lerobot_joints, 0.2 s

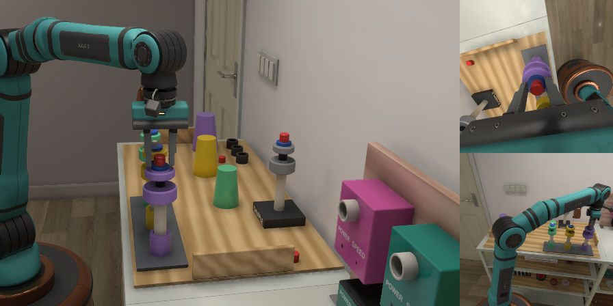R joints 20 9 78 0 92 -140, 710 -235 1059, 0 0 -100, -86 -51 0, 36. Base. Camera 1163 -1150 1436, -29 90 -33, 95 32 4
{"j1.pos": 19.9, "j2.pos": 9.4, "j3.pos": 78.2, "j4.pos": 0.1, "j5.pos": 92.4, "j6.pos": -140.3, "grip.pos": 33, "forward.pos": 0.0, "left.pos": 0.0, "turn_left.pos": 0.0}

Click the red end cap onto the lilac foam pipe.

{"j1.pos": 20.0, "j2.pos": 9.3, "j3.pos": 78.1, "j4.pos": 0.1, "j5.pos": 92.5, "j6.pos": -140.3, "grip.pos": 33, "forward.pos": -0.1, "left.pos": 0.2, "turn_left.pos": 0.0}
